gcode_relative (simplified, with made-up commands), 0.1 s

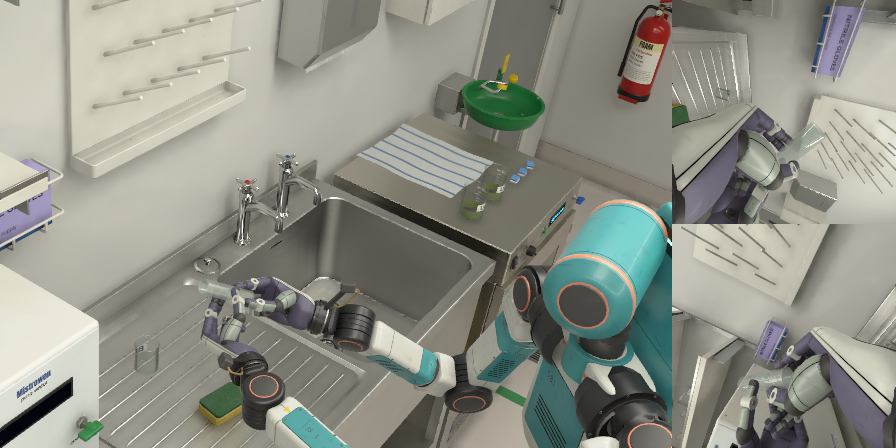R 541 -326 420, 89 36 27, 39 -92 -6, 23, tips 16 25 122, 24 63 123, 6 63 123, -8 28 65, -17 31 57. L 575 -306 435, -19 -82 54, -59 53 60, 22, tips 15 -27 122, 24 -64 123, 7 -64 124, -8 -30 73, -16 -31 64. Camera 812 1019 1511, -25 -79 -55, -97 21 13

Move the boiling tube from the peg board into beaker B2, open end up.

T1 G91 G1 X-0.6 Y0.0 Z0.7 A-0.2 B0.2 C0.0 S25.7
T1 M100 (thumb) 0.2 -1.8 0.1
T1 M100 (index) 0.0 1.4 0.1
T1 M100 (middle) 0.0 1.5 0.1
T2 G91 G1 X0.0 Y0.0 Z0.0 A0.2 B-0.2 C0.0 S7.0
T2 M100 (ring) 0.1 0.3 -1.1
T2 M100 (little) -0.2 0.1 -1.4
